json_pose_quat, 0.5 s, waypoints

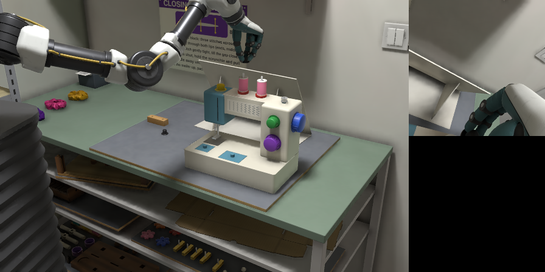R 523 -623 1176, 0 0 -100, 87 -50 0, 8, tips 15 34 124, 24 56 126, 6 58 125, -10 43 57, -21 42 52. Base. Camera -852 -1004 1570, 85 32 -42, 34 -94 -2
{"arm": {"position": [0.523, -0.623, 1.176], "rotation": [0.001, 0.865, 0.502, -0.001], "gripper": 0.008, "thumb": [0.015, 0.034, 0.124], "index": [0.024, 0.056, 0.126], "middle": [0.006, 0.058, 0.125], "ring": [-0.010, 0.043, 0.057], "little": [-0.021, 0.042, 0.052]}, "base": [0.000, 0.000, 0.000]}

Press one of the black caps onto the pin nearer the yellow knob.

{"arm": {"position": [0.522, -0.621, 1.159], "rotation": [0.000, 0.863, 0.505, -0.001], "gripper": 0.000, "thumb": [0.017, 0.042, 0.122], "index": [0.023, 0.051, 0.124], "middle": [0.006, 0.056, 0.124], "ring": [-0.010, 0.043, 0.058]}}
